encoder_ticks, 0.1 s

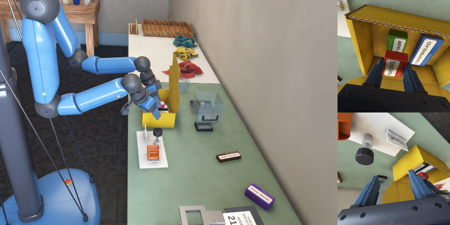R joints 12 -9 123 22 -87 -37, 469 -214 155, 49 27 -83, -48 88 0, 66. L joints -32 18 84 -7 -80 17, 560 -53 100, 38 -9 -92, 25 97 1, 43. Torso joints 746. Base. Camera 103 -1212 837, 35 77 -54, 93 -36 9
2184,1946,3445,2294,1059,1631,66,1683,2254,3000,1966,1141,2246,43,746,0,0,2048

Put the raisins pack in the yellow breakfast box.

2185,1946,3445,2294,1059,1631,66,1687,2265,2931,1967,1202,2250,41,746,0,0,2048
